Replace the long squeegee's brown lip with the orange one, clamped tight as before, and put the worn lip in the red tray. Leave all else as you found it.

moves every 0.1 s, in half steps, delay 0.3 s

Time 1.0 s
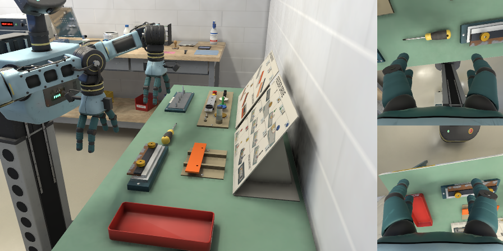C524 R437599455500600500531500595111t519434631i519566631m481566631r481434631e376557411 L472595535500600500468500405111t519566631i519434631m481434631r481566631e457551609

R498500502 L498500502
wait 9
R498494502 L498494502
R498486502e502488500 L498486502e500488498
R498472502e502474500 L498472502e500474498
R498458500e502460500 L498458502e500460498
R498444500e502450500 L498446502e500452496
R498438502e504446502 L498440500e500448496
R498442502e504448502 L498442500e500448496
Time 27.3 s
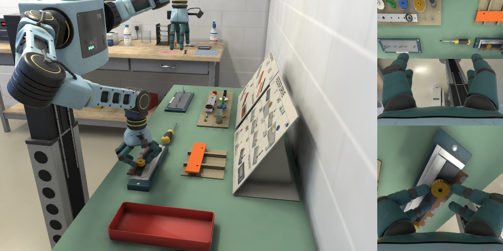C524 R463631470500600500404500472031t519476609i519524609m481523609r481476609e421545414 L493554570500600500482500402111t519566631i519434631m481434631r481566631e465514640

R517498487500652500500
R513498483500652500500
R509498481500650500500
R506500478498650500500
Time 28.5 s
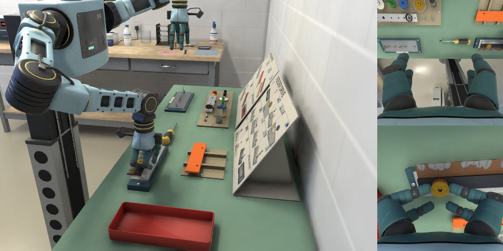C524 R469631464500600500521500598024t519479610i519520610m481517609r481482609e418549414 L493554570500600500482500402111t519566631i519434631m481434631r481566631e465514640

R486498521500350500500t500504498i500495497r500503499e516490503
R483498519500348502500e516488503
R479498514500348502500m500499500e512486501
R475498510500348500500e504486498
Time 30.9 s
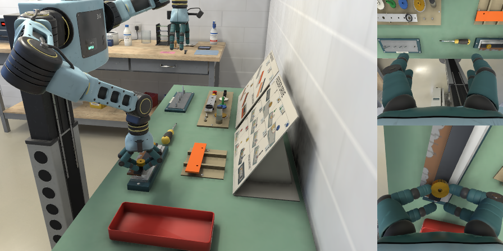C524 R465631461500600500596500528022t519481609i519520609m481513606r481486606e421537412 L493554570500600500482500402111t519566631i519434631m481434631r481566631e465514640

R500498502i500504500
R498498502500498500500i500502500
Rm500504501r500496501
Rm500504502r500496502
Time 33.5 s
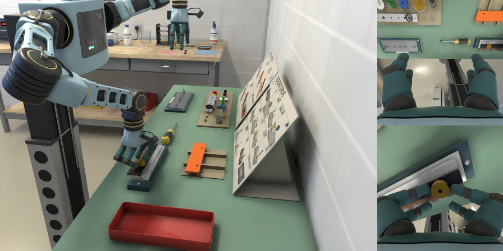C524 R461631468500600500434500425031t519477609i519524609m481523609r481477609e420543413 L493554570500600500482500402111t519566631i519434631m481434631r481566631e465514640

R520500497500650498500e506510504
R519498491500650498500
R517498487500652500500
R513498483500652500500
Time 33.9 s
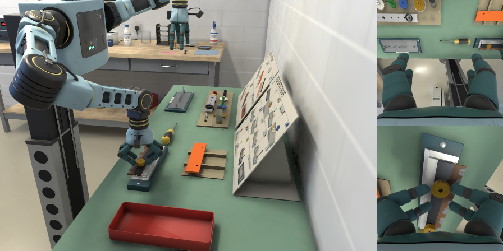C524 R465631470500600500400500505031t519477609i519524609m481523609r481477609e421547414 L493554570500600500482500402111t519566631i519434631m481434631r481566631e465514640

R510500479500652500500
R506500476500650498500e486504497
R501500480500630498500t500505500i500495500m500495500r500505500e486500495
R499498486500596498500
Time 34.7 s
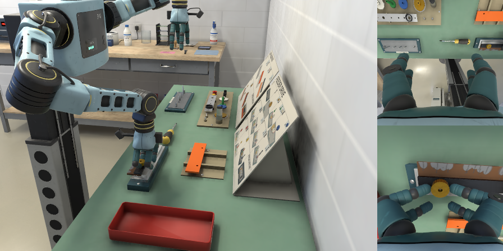C524 R469631464500600500517500599025t519480609i519521609m481521609r481480609e418549414 L493554570500600500482500402111t519566631i519434631m481434631r481566631e465514640

R495498520500374500500t500505498i500494497m500497498r500503498
R490498523500356500500m500497498r500503498e520492505
R486498521500350500500i500494497m500497499r500503499
R483498519498348500500
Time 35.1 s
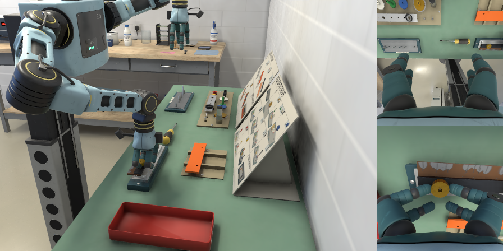C524 R469631465500600500503500600024t519480609i519520609m481517609r481483609e419549414 L493554570500600500482500402111t519566631i519434631m481434631r481566631e465514640

R479498514498348500500
R475498510500350500500
R474498504500350502500e500486496
R474498500500350500500e496482494
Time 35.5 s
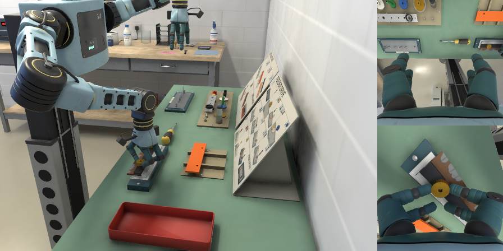C524 R467631469500600500425500567022t519481609i519520609m481514607r481486607e421548415 L493554570500600500482500402111t519566631i519434631m481434631r481566631e465514640

R474498494500348500500e496478494
R477498490500348500500
R479498484500348500500
R483498481498350500500
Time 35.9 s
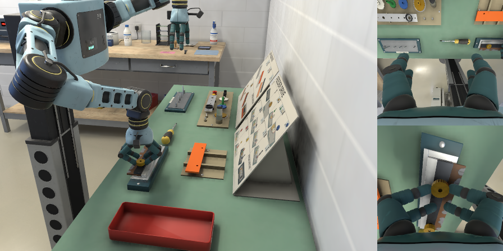C524 R463631470500600500401500484022t519481609i519520609m481514607r481486607e421546414 L493554570500600500482500402111t519566631i519434631m481434631r481566631e465514640

R490498477498350500500
R494498475498348502500
R500498476500348502500e496482496
R504498476500348502500e500478496
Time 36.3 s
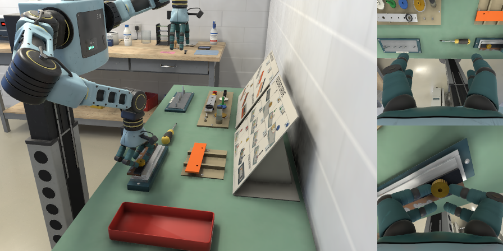C524 R460631468500600500452500413022t519481609i519520609m481514607r481486607e419543412 L493554570500600500482500402111t519566631i519434631m481434631r481566631e465514640

R510498479500348500500
R513498483500348500500
R519498487500348500500
R521498492500350500500
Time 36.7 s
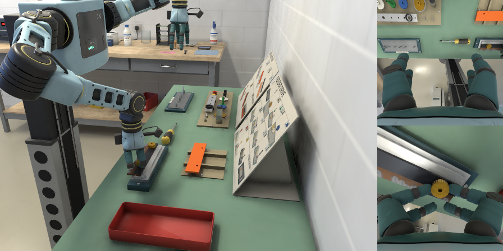C524 R460631463500600500538500408022t519481609i519520609m481514607r481486607e417540411 L493554570500600500482500402111t519566631i519434631m481434631r481566631e465514640

R522498496500350500500
R522498502500350500500e529484508
R520498505498368500500t500502499i500497499e531488510
R514498505498404500500t500499500i500499500
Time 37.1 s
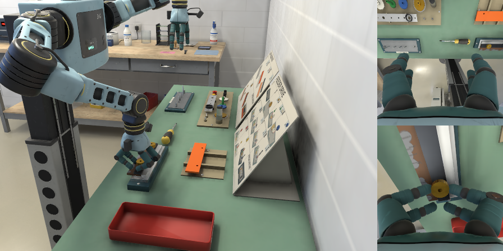C524 R463631461500600500596500472022t519481609i519520609m481514607r481486607e418538411 L493554570500600500482500402111t519566631i519434631m481434631r481566631e465514640

R508498505500444500500t500498500i500502500m500502500r500498500
R502498502500474500500t500496500i500504500m500505500r500495500
Rt500496500i500505500
Ri500503500
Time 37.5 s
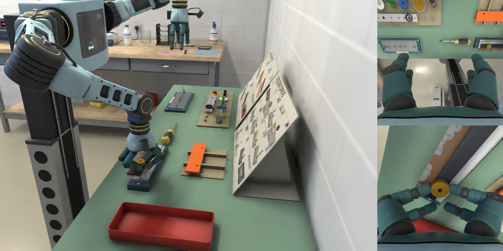C524 R466631461500600500588500548023t519480609i519520609m481514607r481486607e422536413 L493554570500600500482500402111t519566631i519434631m481434631r481566631e465514640

Rt500499500i500501500m500505501r500495501
Rm500505502r500495502
R498500502500502500500
R496500502500514500500
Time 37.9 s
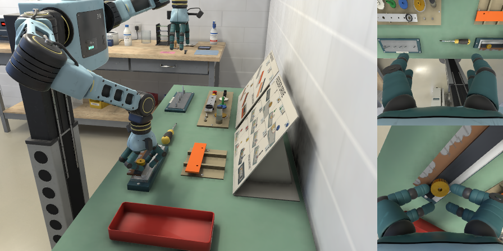C524 R467631461500600500581500558032t519476609i519524610m481518607r481482607e423536413 L493554570500600500482500402111t519566631i519434631m481434631r481566631e465514640

R494500500500532500500r500498501
R488498497500570500500
R480498497500610500500
R476498498500636500500
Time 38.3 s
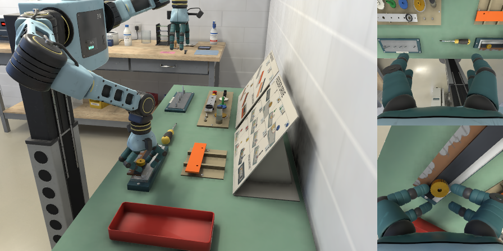C524 R467631461500600500584500555032t519476609i519524610m481523609r481478609e423536413 L493554570500600500482500402111t519566631i519434631m481434631r481566631e465514640

R474500502500648500500e480510495
R475500506500650500500e484506495
R477500512500652500500e490506497
R481498517500652500500
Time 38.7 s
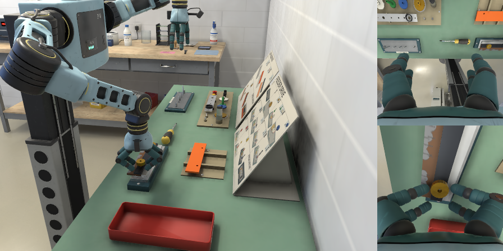C524 R464631461500600500600500494032t519476609i519524610m481523609r481477609e420537412 L493554570500600500482500402111t519566631i519434631m481434631r481566631e465514640

R484498521500652500500
R488500521500650500500
R494500524500650500500
R500500524498650500500e516516507
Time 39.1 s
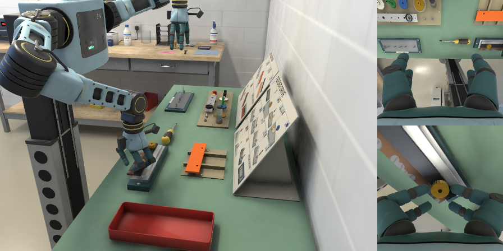C524 R460631463499600500558500418032t519476609i519524610m481523609r481477609e418539411 L493554570500600500482500402111t519566631i519434631m481434631r481566631e465513640

R504498524498652500500e518514507
R510498521498652498500e518512507
R513498519500652498500
R517500515500652498500
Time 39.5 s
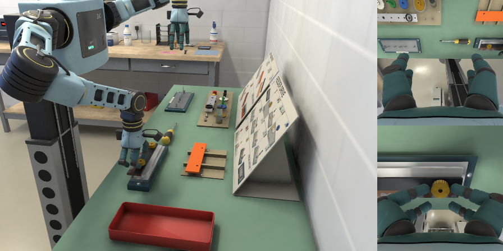C524 R460631467499600500473500404032t519476609i519524610m481523609r481477609e418542412 L493554570500600500482500402111t519566631i519434631m481434631r481566631e465513640

R519500509500652500500
R522500504500650500500
R522500500500650500500e510512507
R521500493500650500500e506508504
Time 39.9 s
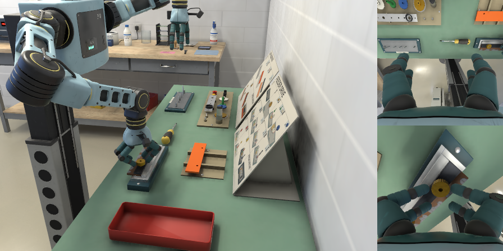C524 R462631470500600500408500462032t519476609i519524610m481523609r481477609e420544413 L493554570500600500482500402111t519566631i519434631m481434631r481566631e465514640

R519498489500652500500
R515498485500652500500
R511500481498652500500
R506500478498650500500
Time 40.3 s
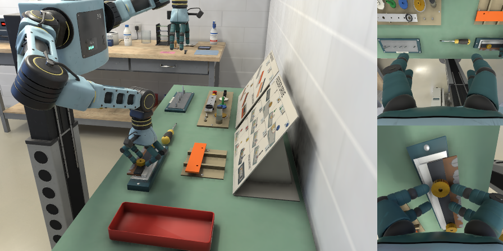C524 R467631469499600500412499548032t519476609i519524610m481523609r481477609e422547414 L493554570500600500482500402111t519566631i519434631m481434631r481566631e465514640

R502500476498644500500t500505500i500495500m500495501r500505500e486502495
R499500482500614500500
R499498490500574498500t500505499i500495499m500495500r500505500
R498498498500526500500t500503500m500495500r500505500
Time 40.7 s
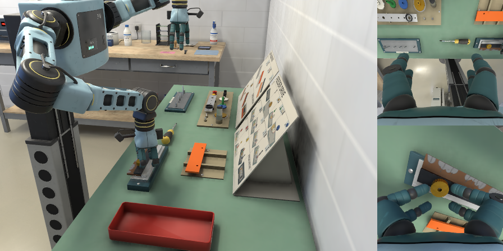C524 R469631466499600500483500599032t519476609i519524610m481523609r481477609e420549414 L493554570500600500482500402111t519566631i519434631m481434631r481566631e465514640

R498498504500486500500t500502499m500499499r500501499
R497500512500434500500t500503498i500495497m500497498r500503498
R497498520500390500500t500504497i500494496m500497497r500503497
R494498524500362500500t500505498i500493497m500496498r500504498
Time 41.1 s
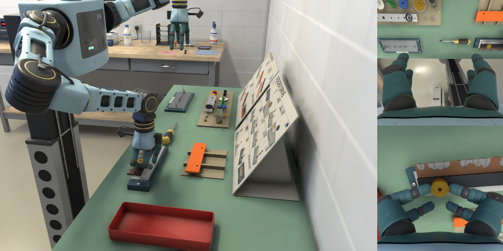C524 R469631464500600500523500597024t519480610i519520610m481517609r481482609e418549414 L493554570500600500482500402111t519566631i519434631m481434631r481566631e465514640

R490498523500352500500t500504498e520492505
R484498521500350500500e514488501
R481498517500350500500e512486501
R477498512500348500500
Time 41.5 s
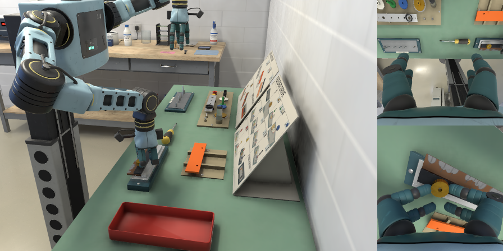C524 R468631467499600500462500592022t519481609i519519609m481514607r481485607e420549414 L493554570500600500482500402111t519566631i519434631m481434631r481566631e465514640

R475498508500348500500
R474498502502348500500
R474498498502350500500
R477498492500350500500e494480494
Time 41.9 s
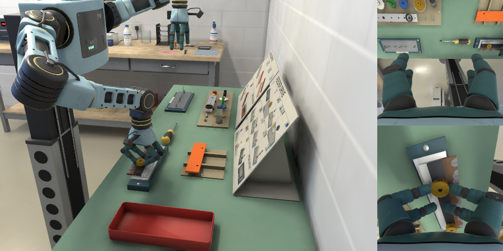C524 R465631470500600500404500528022t519481609i519519609m481513607r481487606e422547415 L493554570500600500482500402111t519566631i519434631m481434631r481566631e465514640

R479498488500350500500
R483498483500348500500
R486498479500348500500
R492498477500348500500
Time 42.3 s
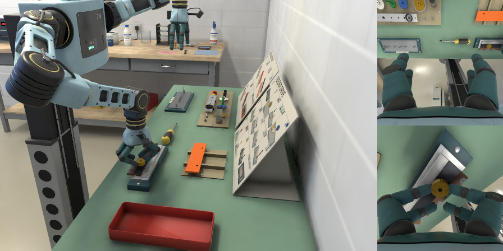C524 R461631469500600500418500443022t519481609i519519610m481513607r481487606e420545413 L493554570500600500482500402111t519566631i519434631m481434631r481566631e465514640

R496498476500348500500
R504498478500348500500e498480496
R508498479500348500500
R513498481500350500500
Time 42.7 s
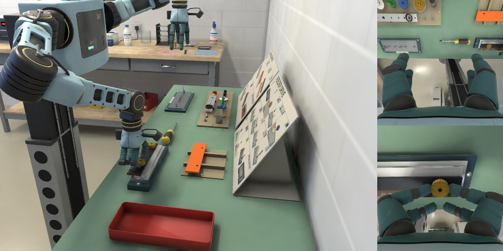C524 R459631466500600500494500400022t519481609i519519610m481513607r481487606e418542412 L493554570500600500482500402111t519566631i519434631m481434631r481566631e465514640

R515498485500350500500
R519498489500348500500
R521498493500348500500
R522498500500348500500e529486508
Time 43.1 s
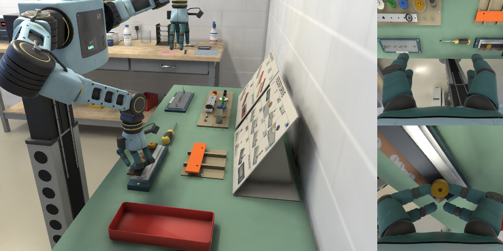C524 R461631462500600500574500433022t519481609i519519610m481513607r481487606e417539411 L493554570500600500482500402111t519566631i519434631m481434631r481566631e465513640

R522498504500356500500
R518498505500386500500
R510498505500424500500
R504492504500462500500
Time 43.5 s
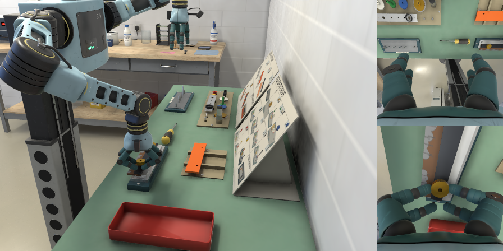C524 R465631461500600500599500516022t519481609i519519610m481513607r481487606e420537412 L493554570500600500482500402111t519566631i519434631m481434631r481566631e465514640

R500488502500484500500
R498488502
hold
hold
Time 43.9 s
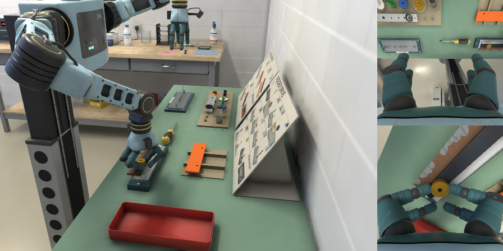C524 R467630461500600500582500557022t519481609i519519610m481513607r481487606e423536413 L493554570500600500482500402111t519566631i519434631m481434631r481566631e465514640

hold
R498484500
R500468498498506500500
R509454489498532500500
R518450477498566500500
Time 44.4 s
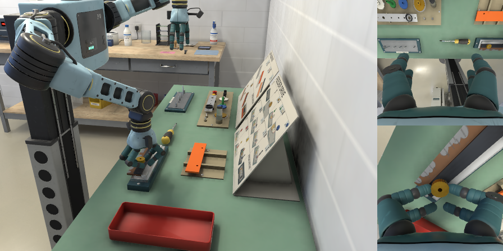C524 R467629461500600500582500558022t519481609i519519610m481513607r481487606e422535413 L493554570500600500482500402111t519566631i519434631m481434631r481566631e465514640

R529464466500598500500
R535480458500620500500
R537494459500630500500e506500502
R539498463500634498500e512500505
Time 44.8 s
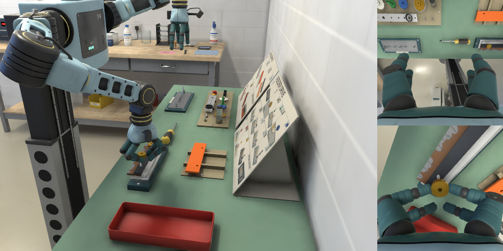C524 R468623460500600499590500544022t519481609i519519610m481513607r481487606e420534412 L493554570500600500482500402111t519566631i519434631m481434631r481566631e465514640

R541498467500636498500e516496505
R542498471498636498500
R546498473498636498500
R548498477498636498500
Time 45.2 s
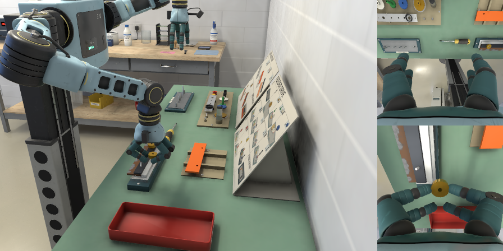C524 R475620453499600500596501472022t519481609i519519610m481513607r481487606e419533411 L493554570500600500482500402111t519566631i519434631m481434631r481566631e465514640

R552498480500636498500
R556502480500636498500
R557516482500630498500e545510521
R555536482498618498500
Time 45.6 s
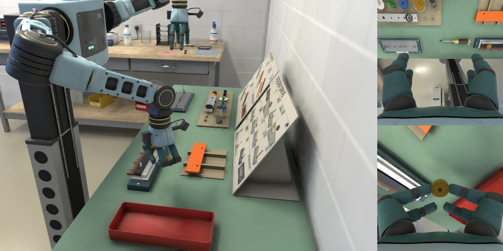C524 R483620448500600500546500411022t519481609i519519610m481513607r481487606e423534413 L493554570500600500482500402111t519566631i519434631m481434631r481566631e465513640

R541560487498584500500
R525578494500550498500
R508586499500522498500
R500582500
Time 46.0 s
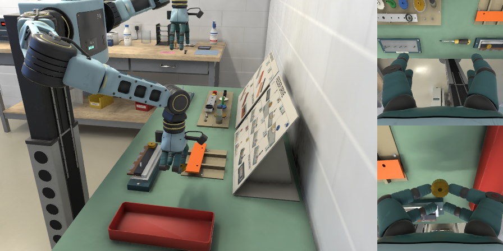C524 R493623445499600500470500405022t519481609i519519610m481513607r481487606e430536416 L493554570500600500482500402111t519566631i519434631m481434631r481566631e465514640

R496566500
R496548500
R496526502
Rt500503499i500495497
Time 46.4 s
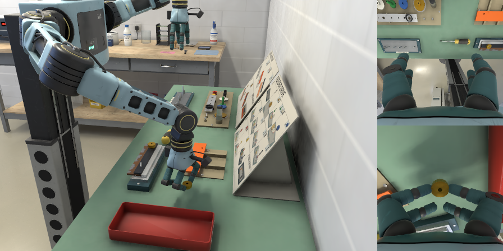C524 R497637444499600500449500414022t519481609i519519610m481513607r481487606e435542420 L493554570500600500482500402111t519566631i519434631m481434631r481566631e465514640

R498500502t500501500i500498499
Rt500499500i500501500m500501500r500499500
Rt500497500i500503500m500503500r500497500
Rt500495500i500505500m500505500r500495500
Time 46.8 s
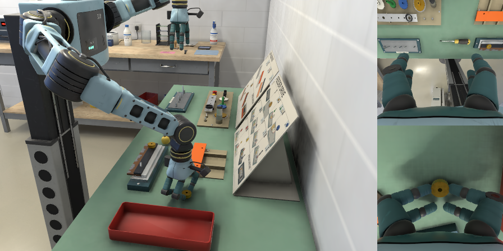C524 R496643444500600500450500414022t519481609i519519610m481513607r481487606e436545422 L493554570500600500482500402111t519566631i519434631m481434631r481566631e465514640

R498498500
Rt500498500i500502500m500506501r500494501
Rm500506502r500495502
Rr500495502
R498482502i500501500m500505502r500496502
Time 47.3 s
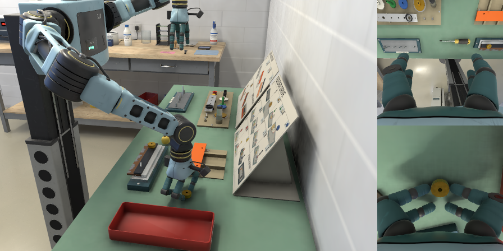C524 R496643444500600500450500414031t519476610i519524610m481517607r481483606e436545422 L493554570500600500482500402111t519566631i519434631m481434631r481566631e465514640

R498454502r500497501
R498424504500502500500
R495404508500508500500t500499500
R488402527500530500500m500501501r500498501
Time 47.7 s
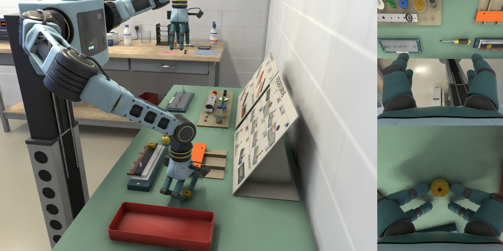C524 R496643444500600500450500414032t519476610i519524610m481522608r481478608e436545422 L493554570500600500482500402111t519566631i519434631m481434631r481566631e465514640

R478414557500562502500e491462489
R470438584500594502500e506476500
R462464605500618502500m500501500e517490509
R460486613500634502500e527500516
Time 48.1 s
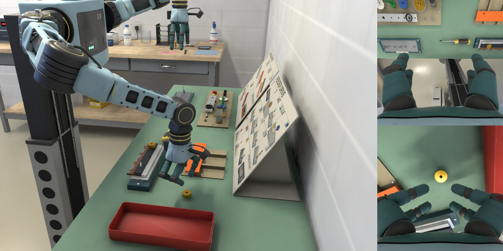C524 R496628445501600500445500416033t519475610i519525610m481524609r481476609e432539418 L493554570500600500482500402111t519566631i519434631m481434631r481566631e465514640

R459496615500640500500
R460500611502642500500
R458500607502642500500
R458500601502642500500
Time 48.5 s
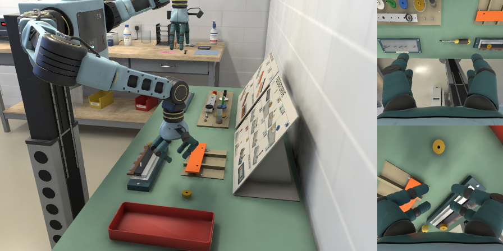C524 R490620461500600499406500465034t519475610i519525610m481525610r481475610e434536418 L493554570500600500482500402111t519566631i519434631m481434631r481566631e465514640

R457498597500642500500
R455502593500638500500e534524533
R452506585502634500500e530528534
R459520567502610498500
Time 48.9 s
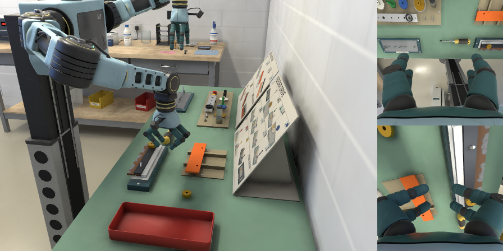C524 R483621479500600499411500546034t519475610i519525610m481526610r481475610e440539423 L493554570500600500482500402111t519566631i519434631m481434631r481566631e465514640

R473542542502570500500
R487556519502534500500t500501499i500499499m500498499r500502499
R494556506t500503499i500496498m500495498r500505498
R496540500t500501499i500499499m500498499r500502499
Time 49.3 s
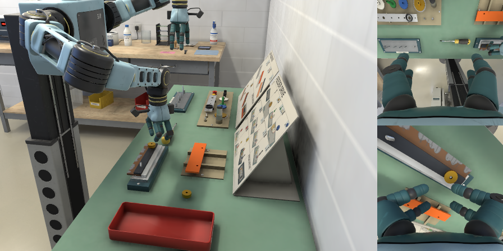C524 R476622494500600499469501595034t519475610i519525610m481526610r481475610e445544429 L493554570500600500482500402111t519566631i519434631m481434631r481566631e465513640

Rt500503499i500496498m500496498r500504498
R498508498t500500501i500500501m500501500r500499500
Rt500500501m500501501r500499501
hold
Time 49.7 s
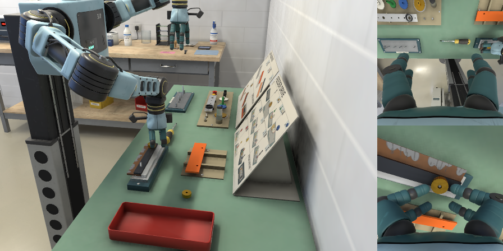C524 R474631497500600500484500599030t519477609i519523609m481523609r481478608e445549431 L493554570500600500482500402111t519566631i519434631m481434631r481566631e465514640

Ri500501500
hold
hold
R496498500t500505500i500495500m500495500r500505500
R496498500500498500500
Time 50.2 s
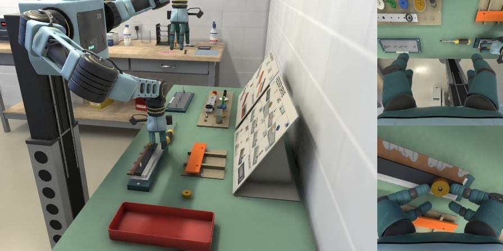C524 R474632496500600500484500599030t519477609i519523609m481523609r481477609e445549431 L493554570500600500482500402111t519566631i519434631m481434631r481566631e465514640

R496498502500488500500t500505500m500495500r500505500
R496498506500470500500t500500499i500500499m500495500r500505500
R491500511500430500500t500502498i500497498m500498499r500501499e515488511
R489500517500390500500t500504497i500495496m500497497r500503497e521480514
R485498517500362498500i500494497m500497497r500503497e523474516
